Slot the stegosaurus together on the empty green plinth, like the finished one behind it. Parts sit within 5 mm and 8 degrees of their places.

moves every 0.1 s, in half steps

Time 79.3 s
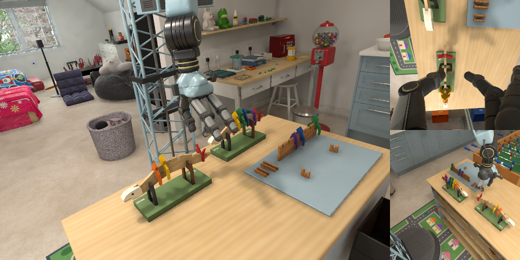C526 R499580421505600492563491423043t500466676i530625657m500532678r470625657e495411482

R598516550502498500500
R598516550e583498530
R598514550e584500532
R598514552502500502500e576500533
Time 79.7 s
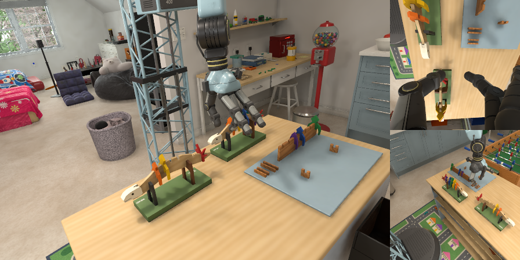C526 R521582432505600493564491423043t500466676i530625657m500532678r470625657e512411487

R596514550e574502535
R594514550e575504539
R596514550500498500500e577504543
R598514550e576508545
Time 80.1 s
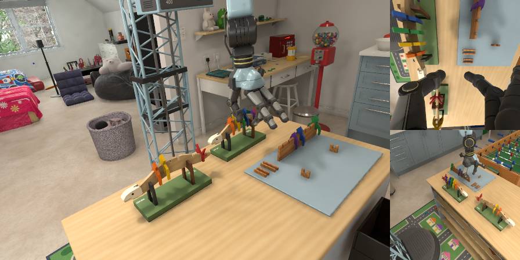C526 R541585443504600494564492424043t500466676i530625657m500532678r470625657e528413495

R598514550e574510547
R596516550502500500500e574512551
R596516550e571514552
R598514550e569512556
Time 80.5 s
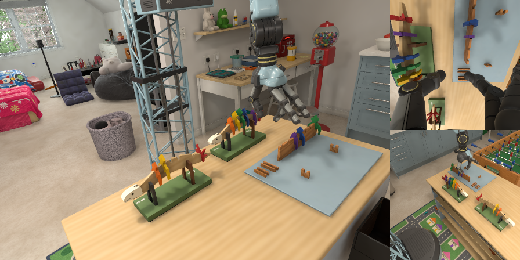C526 R562588454504600495564493423043t500466676i530625657m500532678r470625657e544416506

R598514550500498502500e569518558
R596514550e566518562
R596516550e562520561
R598514548e560522563
